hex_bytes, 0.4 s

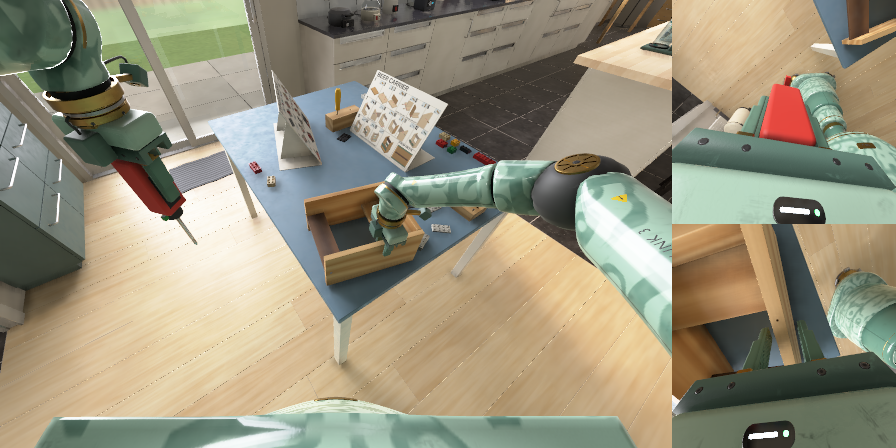R 134 584 410, 2 100 5, 31 4 -95, 37. L -280 267 294, 0 100 1, 96 1 -28, 42. Base. Head 0 50. Camera 712, 0 77 64, 100 0 0

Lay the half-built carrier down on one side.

87A8914D27EC8078E3AA9800800800800800800B5E800800800800800
